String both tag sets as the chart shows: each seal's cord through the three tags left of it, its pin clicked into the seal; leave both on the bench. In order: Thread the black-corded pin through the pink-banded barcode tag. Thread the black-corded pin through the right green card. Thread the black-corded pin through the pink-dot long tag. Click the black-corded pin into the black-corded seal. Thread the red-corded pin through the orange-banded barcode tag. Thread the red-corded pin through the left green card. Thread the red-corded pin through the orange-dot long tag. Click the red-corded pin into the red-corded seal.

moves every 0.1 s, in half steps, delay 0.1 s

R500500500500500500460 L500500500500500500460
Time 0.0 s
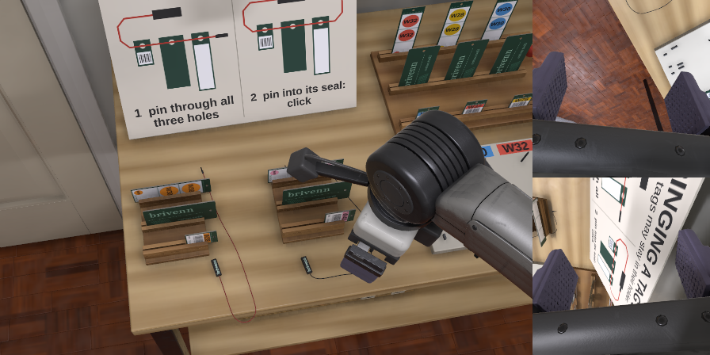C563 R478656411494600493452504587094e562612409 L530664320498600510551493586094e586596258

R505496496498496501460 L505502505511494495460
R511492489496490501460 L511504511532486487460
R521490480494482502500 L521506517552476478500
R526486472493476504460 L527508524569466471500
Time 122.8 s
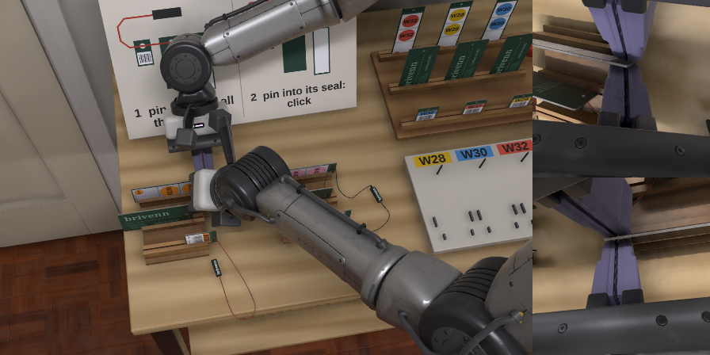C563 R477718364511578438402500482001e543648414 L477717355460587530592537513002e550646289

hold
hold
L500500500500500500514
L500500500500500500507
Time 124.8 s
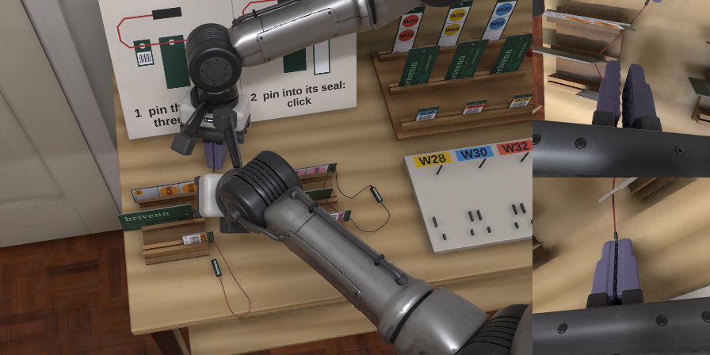C563 R482718373499595467403507523001e557648409 L482704348467586538594529516008e554643276

R535512523543546490500e525492464 L500498454523496477500
R529516517533534493500e509496487 L495500458518494481500
R516518512522520496500e498500501 L491502467510494485500
R505514505510510499500e494500502 L495500483506496492500
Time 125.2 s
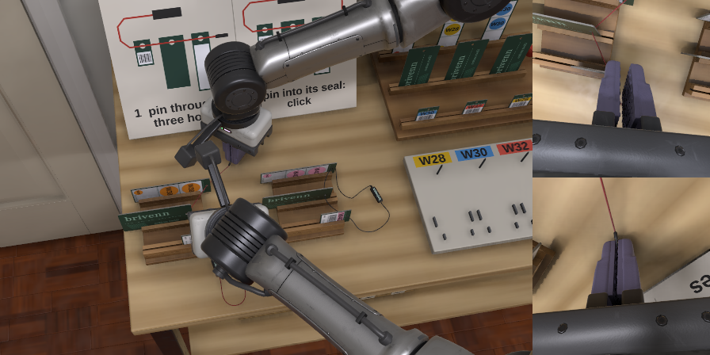C563 R489721377499600496415502553001e563646402 L483703339479584551597511522008e551639266

hold
hold
hold
hold
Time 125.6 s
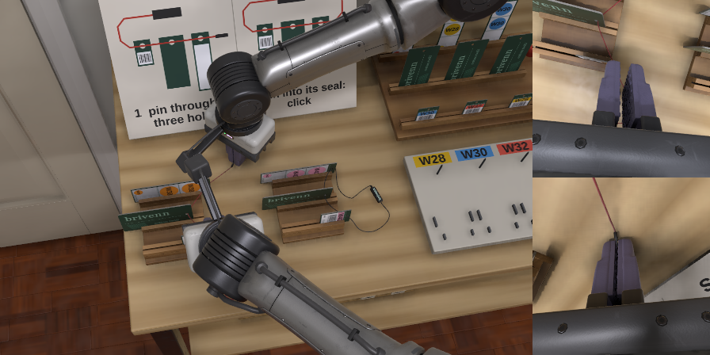C563 R490723378500600500418499557001e562646402 L482703337481583552597507524008e551638264

hold
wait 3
R500500500500500500515 L498502494501500498539
L497502488503498495500
L496500485504498493500
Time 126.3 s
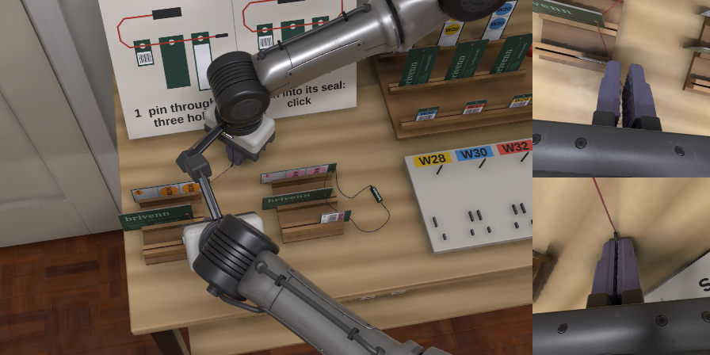C563 R490723378500600500418500557001e562646402 L482703337482583553597506524008e551638264

R500498500500496500500 L498500486504498493500
R495486504500472500500 L499502488503498495500
R491476505500444500500 L499502490501498498500
R485476504500418500500 L499500496501498498500
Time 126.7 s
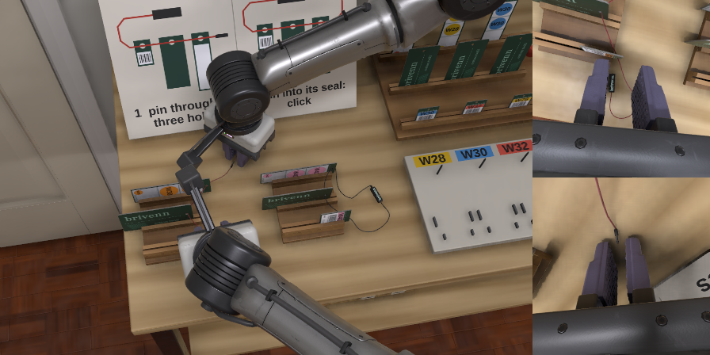C563 R490722378500600500414500551016e562646403 L482704334485582555597501526030e550637263

R481484499499400498500e459510571
R481490497499392498500e446508575
R480490495500390500500e442504568 L498500501
R483490490500390500500e442500559
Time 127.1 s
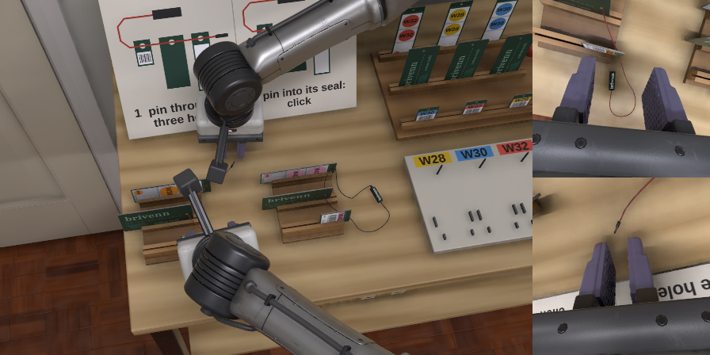C563 R486718378500600500401500487016e554648417 L482704334485582555596500526047e550637262

R484492488500398500500e441496551
R490494492499434498500
hold
hold
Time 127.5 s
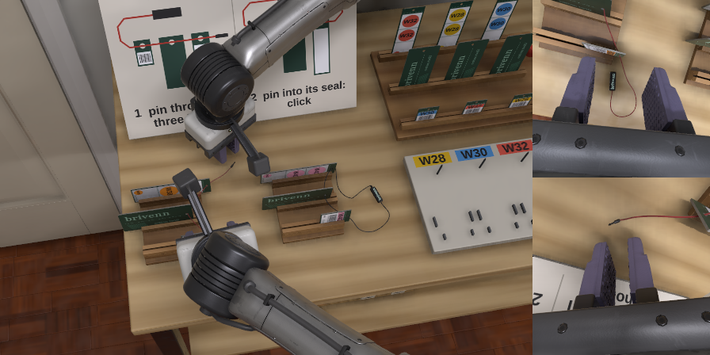C563 R483716376500600501431500428016e543648427 L481704334485582555596500526047e550637262

hold
R500500500500500500500
hold
hold
hold
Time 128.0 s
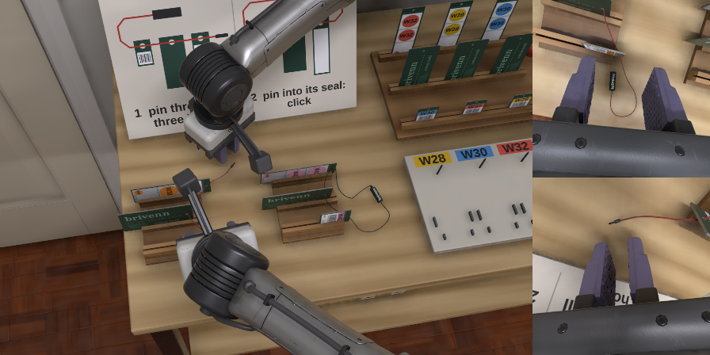C563 R483716376500600500432500426016e543648427 L481704333485582555596500526047e550637262

R500500500500496500500
R500500500500490500500e502500499
R501502498500480500500e503502497
R501502496500470500500e501502496
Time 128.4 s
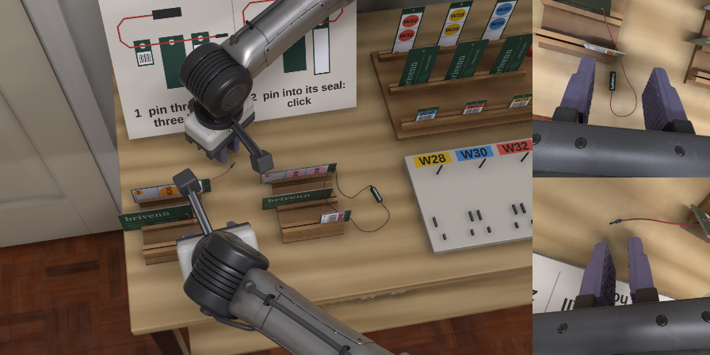C563 R483716376500600500435500424016e543648427 L481704334485582555596500526047e550637262

R500502494500462500500e499500496
R500500492500454500500e498500494
R500500492500446500500e500500494
R502500491500440500500e498500494
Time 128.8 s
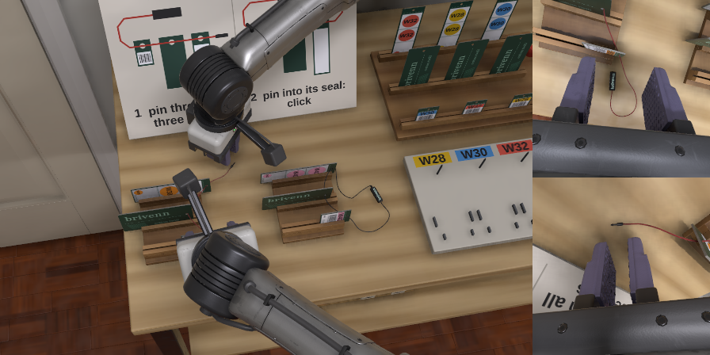C563 R483716375500600500456500410016e543648426 L481704333485582555596500526047e550637262

R500500492500436500500e498500494
R499502490500434500500e498500492 L500500500
R501502489500432500500e498500492
R501500489500430500500e500500492
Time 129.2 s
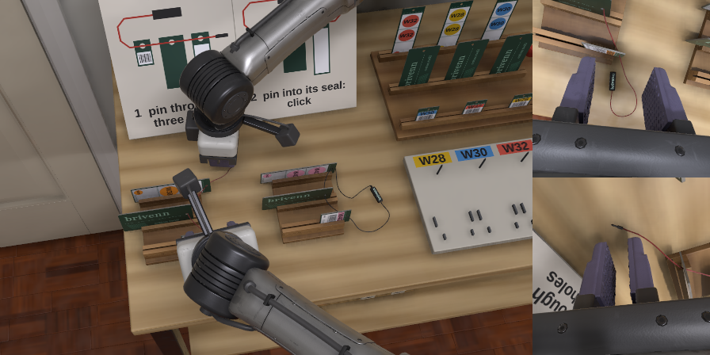C563 R483716373500600500500500400016e543648424 L481704334485582555596500526047e550637262

R501500489500432500500e500500492
R501500489500434500500e498500492
R501500489500438500500e498500494
R500500492500444500500e498502494
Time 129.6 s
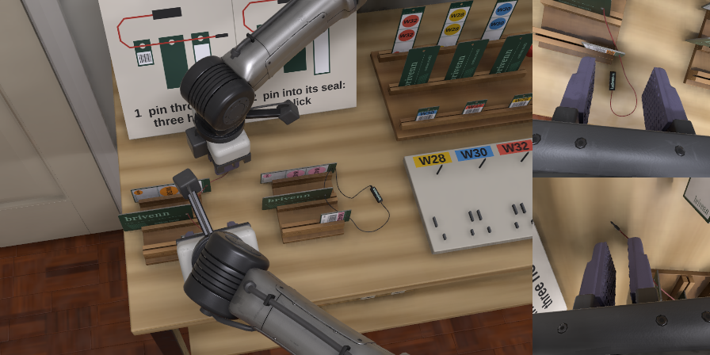C563 R484716370500600500552500415016e542648422 L481704333485582555596500526047e550637262

R500502494500452500500e498502494
R501502496500460500500e499500496
R501500496500468500500
R499500496500478500500e499500496
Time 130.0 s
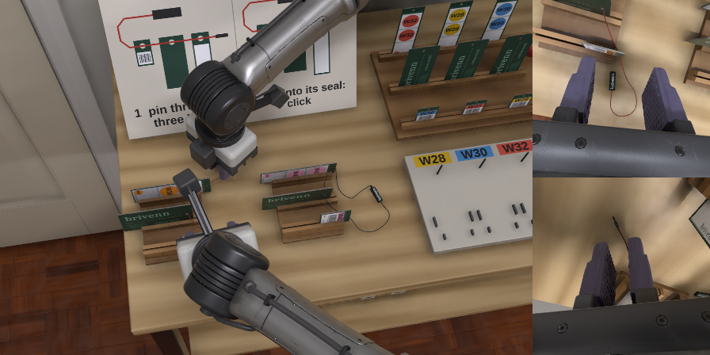C563 R484717369500600500577500436016e542648422 L481704333485582555596500526047e550637262

R498500499500488500500
hold
R500500500500498500500
hold
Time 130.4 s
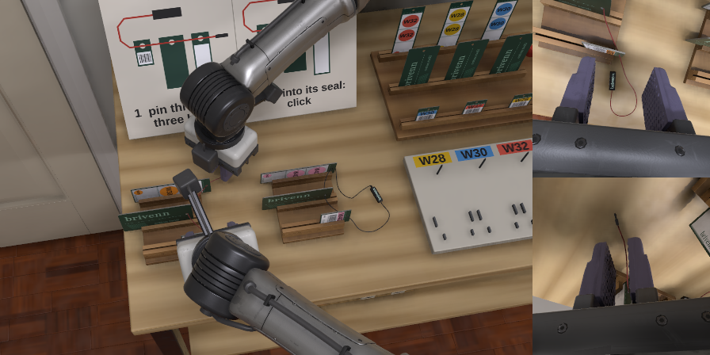C563 R484717369500600500582500443016e542648421 L481704333485582555596500526047e550637262

hold
R502504499 L504510491482498495471
R502508501500498500500 L505520482463494487500
R501510502 L505522480455492485500
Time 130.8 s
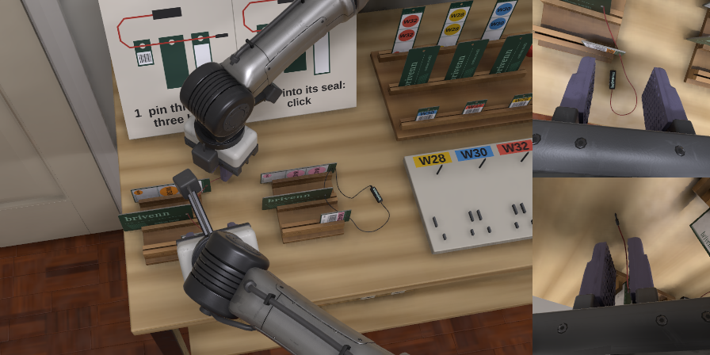C563 R484717369500600500582500443016e542648421 L482704333486585551596500527047e550638263

R499510502500498500500 L504522478453492486500
R500508500500498500500 L504522478453494486500e469502529
R502508499 L504526478455494485500e464502535
R500508500500498500500 L504536484461494488500e471506537
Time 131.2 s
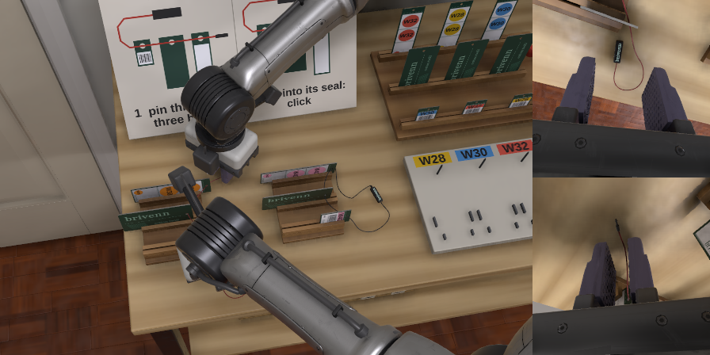C563 R484719369500600500583500444016e541648421 L483709328494598521595499532045e545639268

R501508502 L504546491473496491500e478508539
R502508501500498500500 L503548495486498495500
R502506499 L501540496
L501522498498500501500
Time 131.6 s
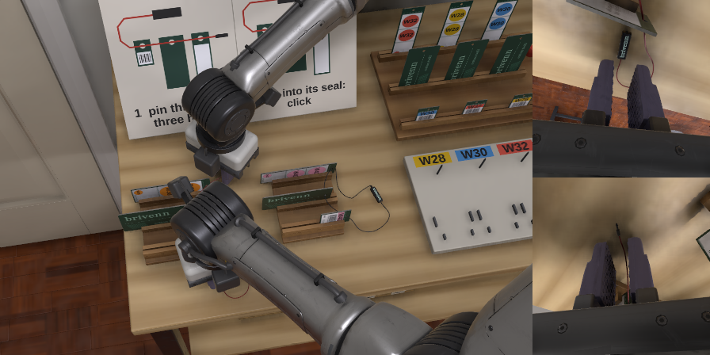C563 R484721369500600500584500445016e541648421 L483718326500600500594500535018e540640275

L500508500
L499500502
hold
R500502500
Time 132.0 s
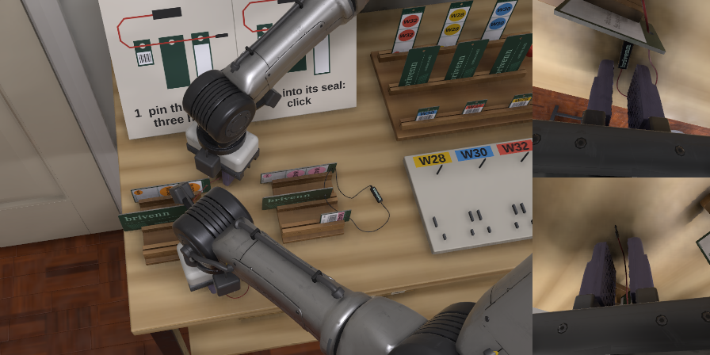C563 R484721369500600500584500446016e541648421 L484721326500600499594500535018e540640277

R500506500500502500500 L500504500
R499510502500506500500 L499508502
R499510502500508500500 L499512502502500499500
R498510501500508500500 L500512500
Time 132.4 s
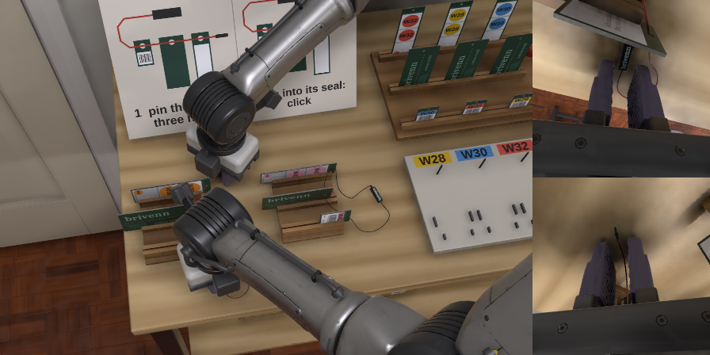C563 R484722369500600500583500444016e541648421 L483722326500600500594500535018e540640278

R499508498 L501508498
R500506500 L500506500
R501504502
hold
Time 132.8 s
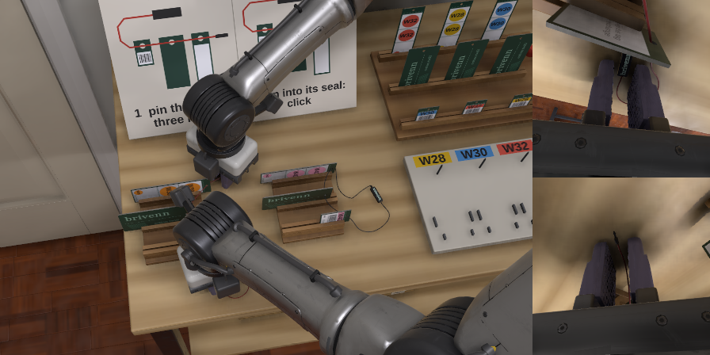C563 R484724369500600500581500441016e541648420 L483723326500600500594500535018e540641279

hold
R501504502500500500484 L500500500500500500483
R501502502
hold
hold
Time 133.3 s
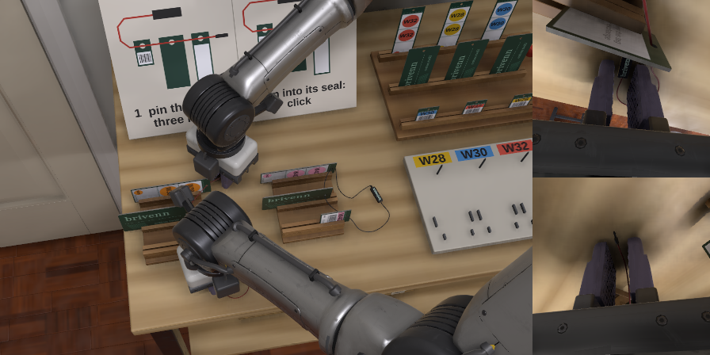C563 R484724369500600500581500441015e541648420 L483724326500600500594500535012e539641279

hold
hold
hold
hold
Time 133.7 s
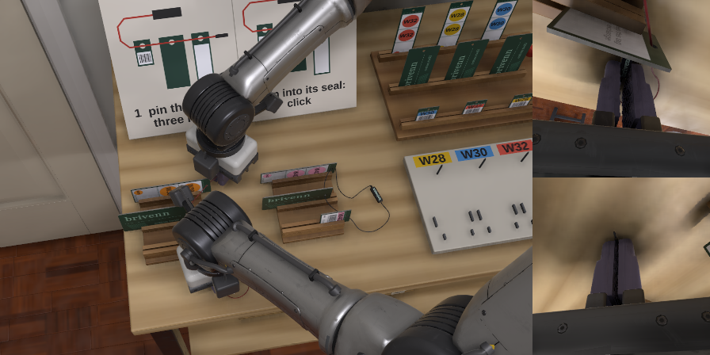C563 R484724369500600500581500441001e541648420 L483724326500600500594500535008e539641279

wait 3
R501500502500502500500 L502496499
R495484512500512500500 L502476499501498498500
R486466525500524500500 L503454503503496497500
R476458534498544501500 L518440514514484490500e515496471
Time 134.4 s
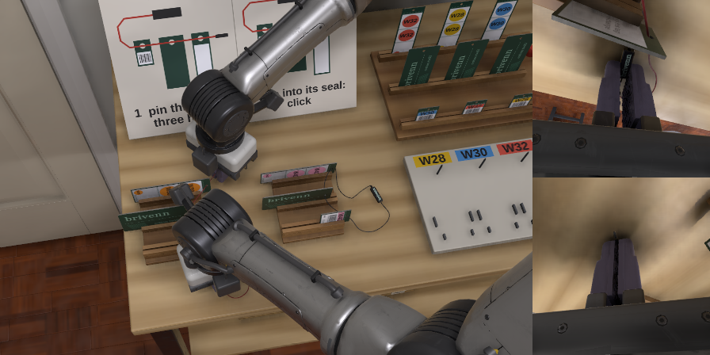C563 R483720372500600500576500435001e542648421 L484719326501600501593499536008e540640277

R473460536494560500500 L541438528522472482500e531502477
R476464527484566500500 L551444544527466476500e551514503
R483466513472564504500 L550452561529466476500e564526536
R487470499460560507500 L543462567527470478500e568530558
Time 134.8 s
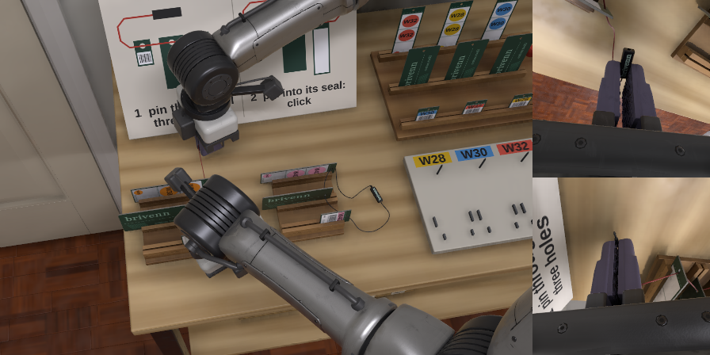C563 R478713377499600492545493411001e546648421 L491708332511598517584481551008e546641274

R492474486453556511500 L535472559522474482500e562528568
R495478481451552511500 L516488552517478485500e540520570
R497478480451552511500 L496504547515480488500e517512570
R497478480449552512500 L483510544514484490500e497506559
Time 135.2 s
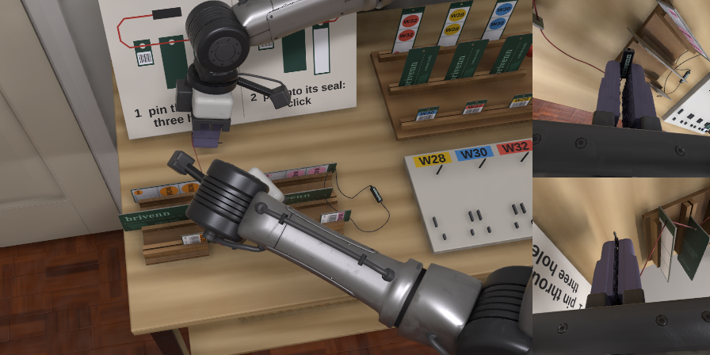C563 R476708374483592463509464407001e557648419 L496703344518592535570463561008e558647287

R500480477449552512500 L484510542512484491500e489502544
R508486469451552511500 L487510535510486491500
R513490463453552511500 L491508529509490494500
R517494462459544509500 L494504514505494496500
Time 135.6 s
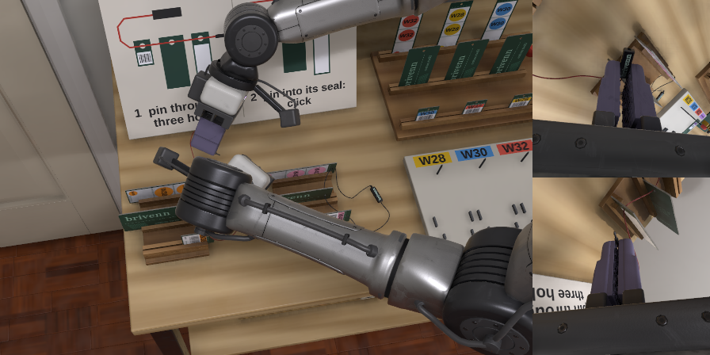C563 R477704369459572445482434427001e570646413 L493706352521587544560453564008e556647297

R516496469469532508500
R510498483483518505500
R504500493
hold
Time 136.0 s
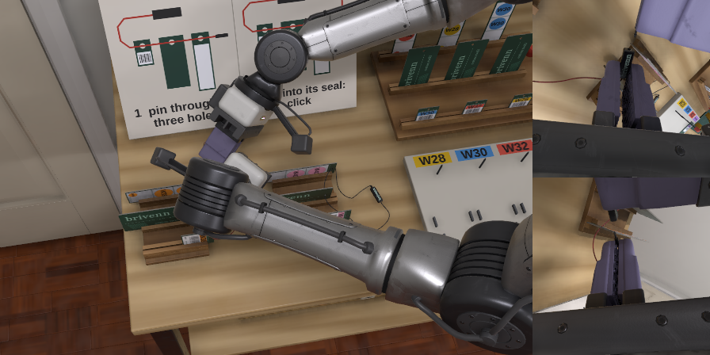C563 R479703364444559442472421446001e578643407 L493706354520586546559451565008e555647299

hold
R500500500
hold
hold
hold
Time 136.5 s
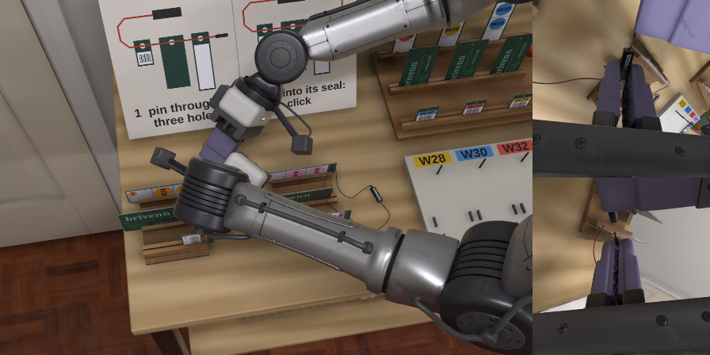C563 R479703364445559442472421446001e578643407 L493706354520586546559452565008e556647299

hold
hold
hold
hold
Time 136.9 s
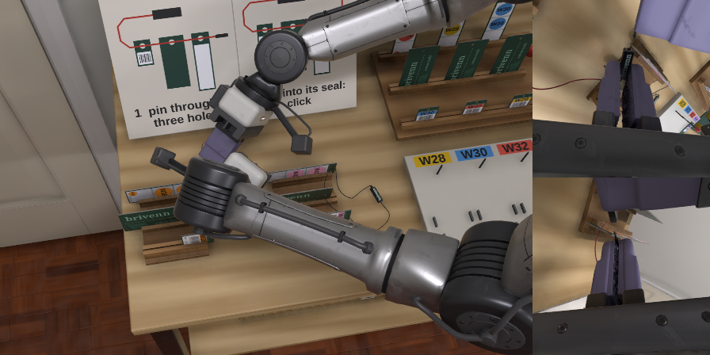C563 R479703364445559442472421446001e578643407 L493706354520586546559452565008e556647299

hold
hold
hold
hold
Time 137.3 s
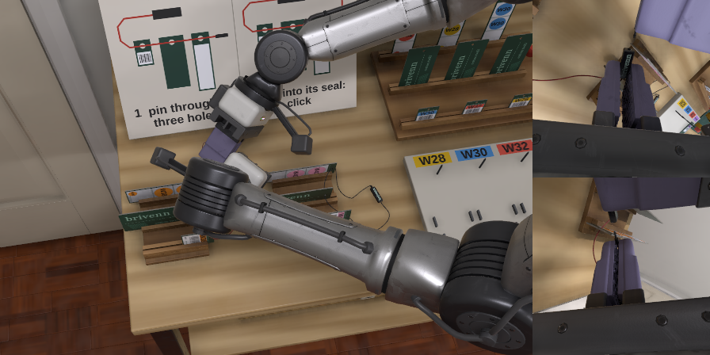C563 R479703364445560442472421446001e578643407 L493706354520586546559452565008e555647299

hold
hold
hold
hold
hold
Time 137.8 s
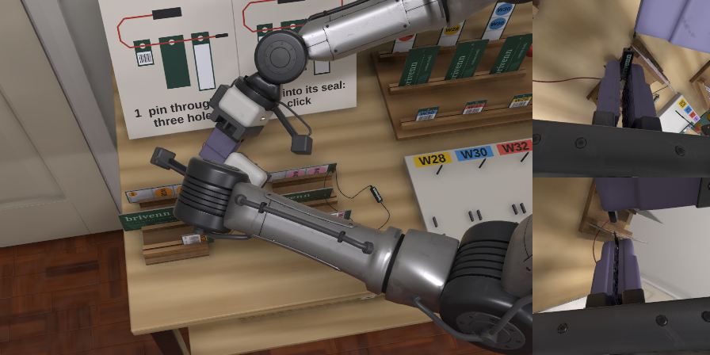C563 R479703364445560442472421446001e578643407 L493706354520586546559452565008e555647299

hold
hold
hold
hold
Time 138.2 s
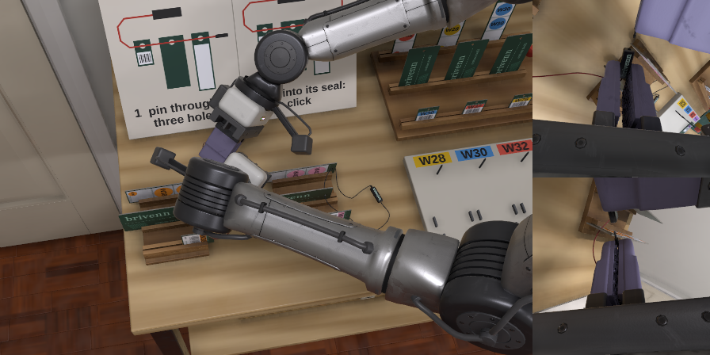C563 R479703364445560442472421446001e578643407 L493706354520586546559452565008e555647299

hold
hold
hold
hold
hold
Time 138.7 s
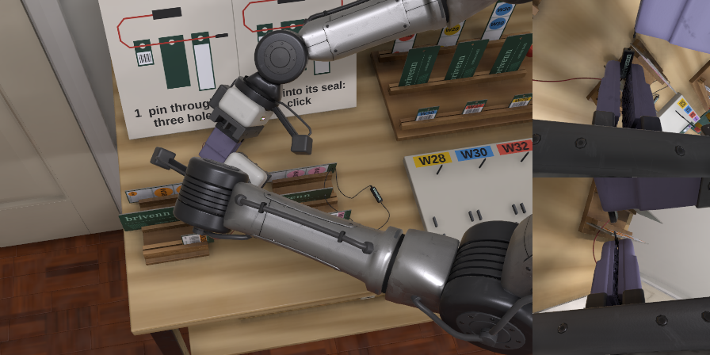C563 R479703364445560442472421446001e578643407 L493706354520586546559452565008e555647299

hold
R501498498504500505500
R502496493506500509500
R504496493506500509500
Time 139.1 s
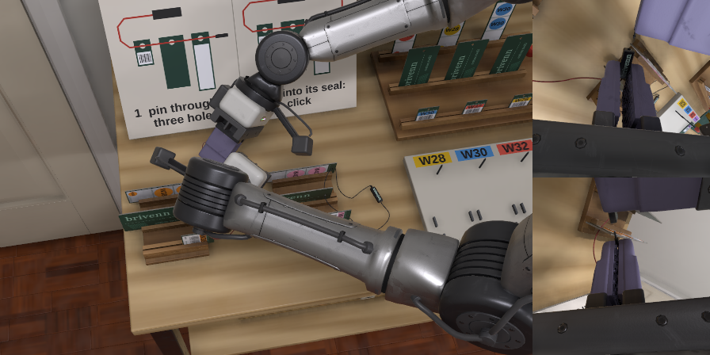C563 R480703363443559443474421444001e578643407 L493706354520586546559452565008e555647299

R503498495504500505500
L501500502
R500500500501500502500
hold
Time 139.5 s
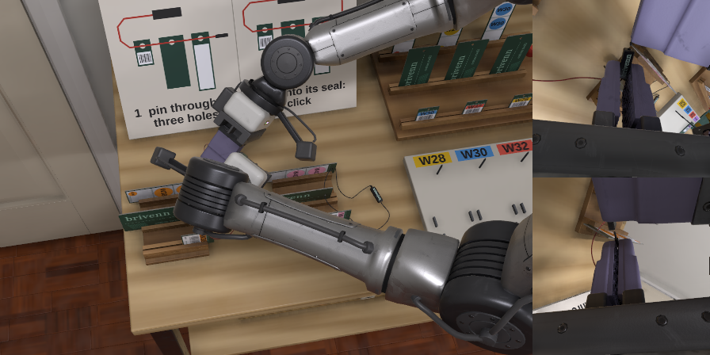C563 R480703362441558444477422443001e580642406 L493706354520586546559452565008e556647299

hold
hold
hold
hold
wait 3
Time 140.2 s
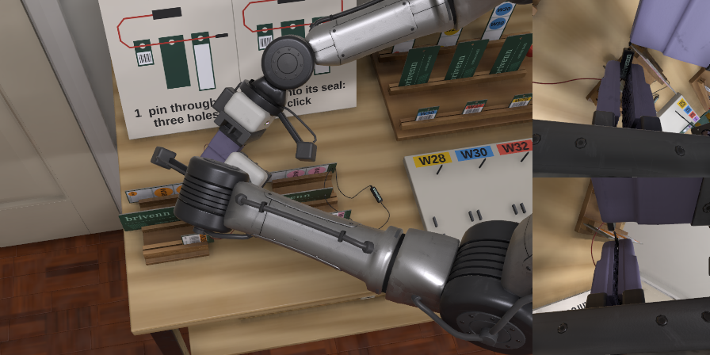C563 R480703362441558444477421443001e580642406 L493706354520586546559452565008e556647299

hold
hold
hold
hold
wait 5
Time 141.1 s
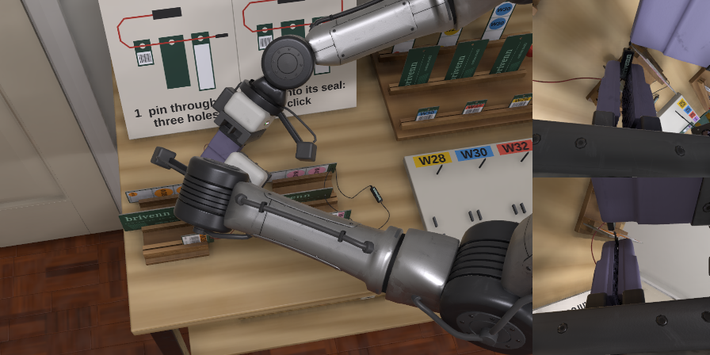C563 R480703362441558444477421443001e580642406 L493706354520586546559452565008e556647299

hold
hold
hold
hold
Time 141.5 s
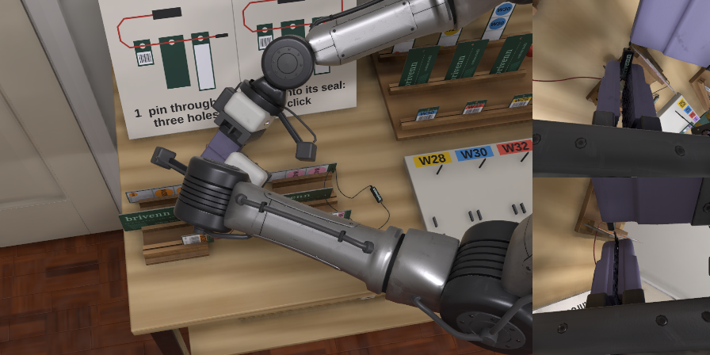C563 R480703362441558444477421443001e580642406 L493706354520586546559452565008e556647299

hold
hold
hold
hold
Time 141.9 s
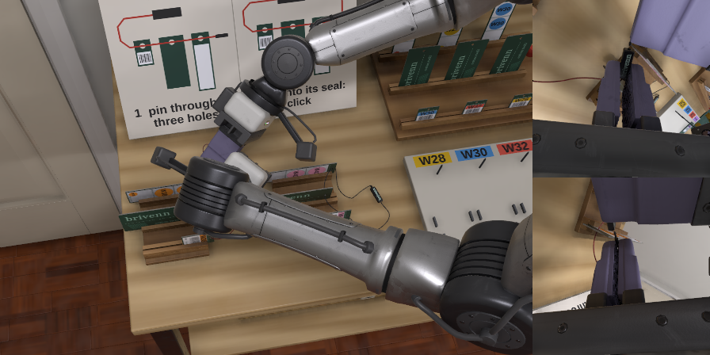C563 R480703362441558444477421443001e580642406 L493706354520586546559452565008e556647299

hold
hold
hold
hold
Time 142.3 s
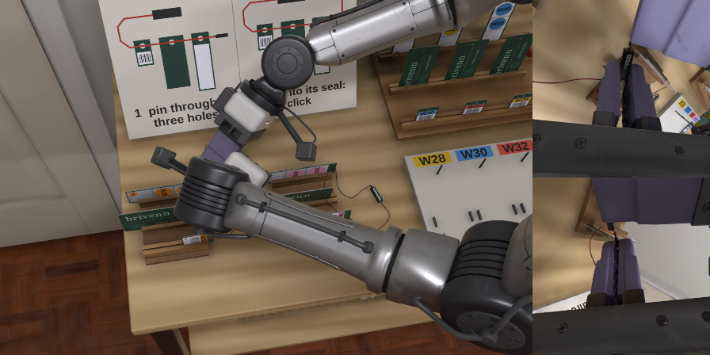C563 R480703362441558444477421443001e580642406 L493706354520586546559452565008e556647299

hold
hold
R502500499
R503502497
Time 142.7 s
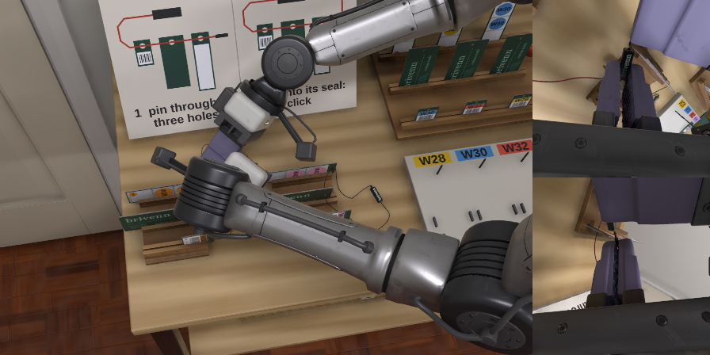C563 R480703362441558444477421443001e580642406 L493706354520586546559452565008e556647299

R505502496
R507502494
R509502494e505500509 L497500503
R509502494e502502514 L493498504
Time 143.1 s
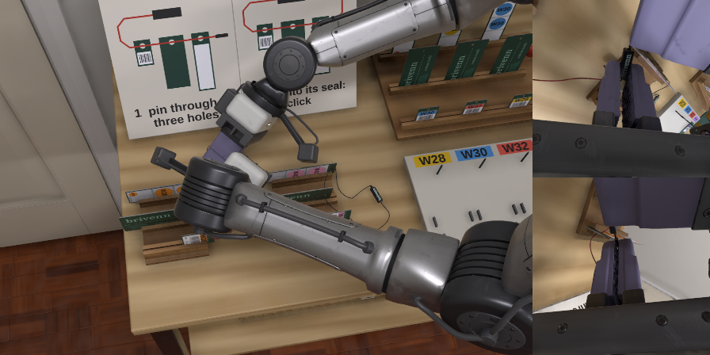C563 R481703362441558444477422443001e580642406 L493706354521586546559452565008e556647299

R511502493e503500512 L489498507
R512502491e505498503 L489496507
Re504498501
hold
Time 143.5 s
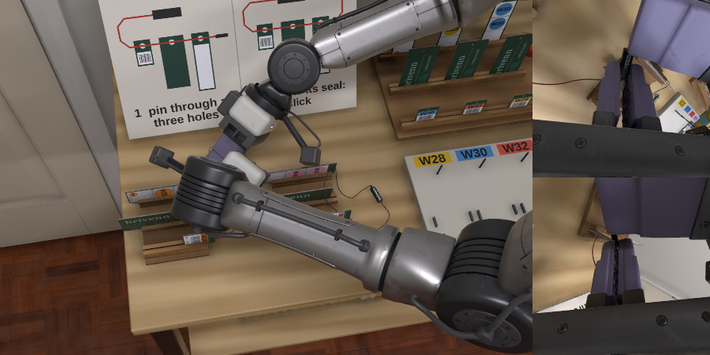C563 R482703361440558445477422442001e581642408 L492706354521586546559451565008e555647299

R503500497 L497498503
R500500500 L498498501
R498498501 L500500500
L502500499
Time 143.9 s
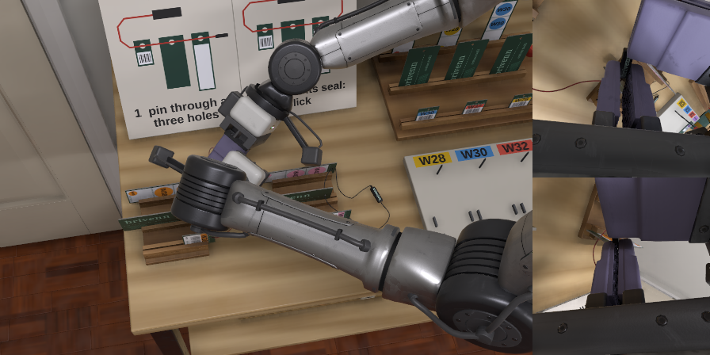C563 R482703361441558444477421443001e581642408 L492706354521586546559452565008e555647299

R498500501
R498500501
hold
hold
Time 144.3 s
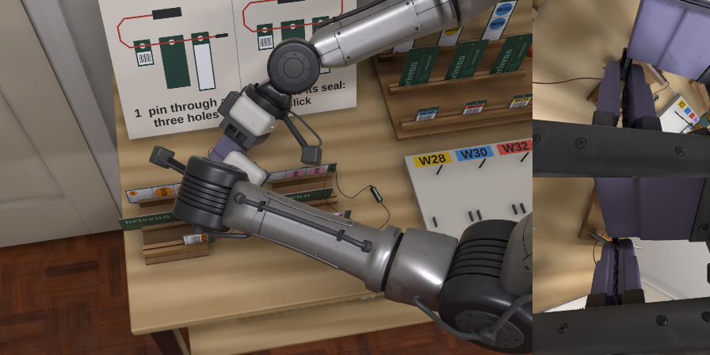C563 R482703361441558444477421443001e580642408 L492706354520586546559452565008e555647299

hold
hold
hold
hold
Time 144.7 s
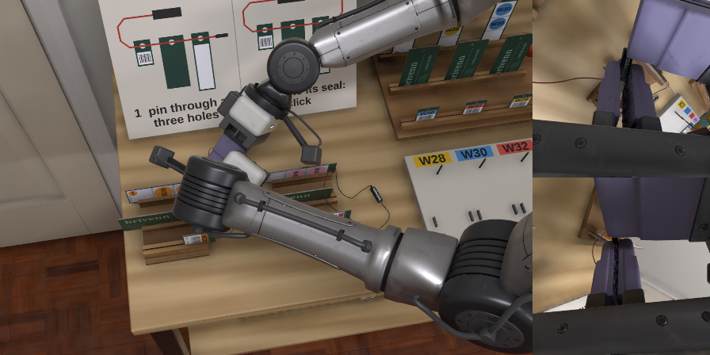C563 R482703361441558444477421443001e580642408 L492706354520586546559452565008e555647299

hold
R499500502500502500514
hold
hold
